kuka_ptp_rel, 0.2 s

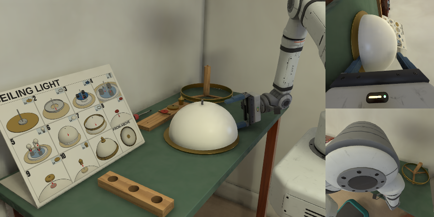R joints 52 62 107 67 85 -80, 468 -189 68, 50 85 -17, 8 15 99, 100. Torso joints 516. Base. Camera -10 744 497, 61 -70 -37, -76 -65 -1

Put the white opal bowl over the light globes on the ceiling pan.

PTP_REL {A1 0.29, A2 -0.11, A3 -0.09, A4 -0.30, A5 0.14, A6 0.14}
GRIP(99.7)
